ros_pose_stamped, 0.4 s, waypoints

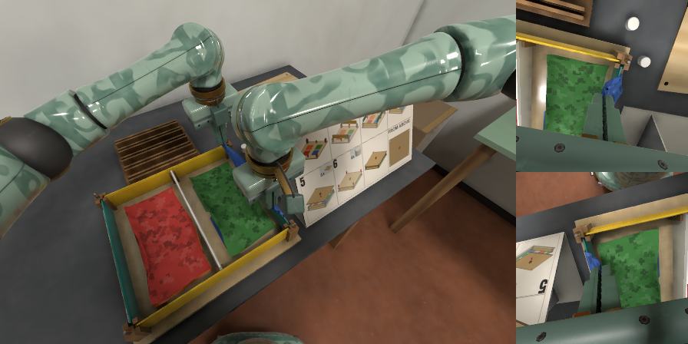R 386 -24 138, 3 -5 -100, -54 84 -6, 2. L 565 92 138, 3 -5 -100, 54 -84 6, 2. Base. Head 0 52. Camera 161 0 518, 62 0 -79, 0 -100 0
right_pose: {position: {x: 0.3859, y: -0.0242, z: 0.1380}, orientation: {x: -0.282, y: 0.959, z: -0.030, w: 0.006}}
right_gripper: {position: 0.0022}
left_pose: {position: {x: 0.5653, y: 0.0915, z: 0.1381}, orientation: {x: 0.959, y: 0.281, z: 0.010, w: 0.028}}
left_gripper: {position: 0.0022}
base: {forward: 0.0000, left: 0.0000, turn_left: 0.000}
head: {pan: -0.001, tilt: 0.906}

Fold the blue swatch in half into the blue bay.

right_pose: {position: {x: 0.3720, y: -0.0030, z: 0.1183}, orientation: {x: -0.282, y: 0.958, z: -0.049, w: 0.012}}
right_gripper: {position: 0.0012}
left_pose: {position: {x: 0.5518, y: 0.1133, z: 0.1184}, orientation: {x: 0.958, y: 0.281, z: 0.017, w: 0.047}}
left_gripper: {position: 0.0000}
base: {forward: 0.0000, left: -0.0002, turn_left: 0.000}
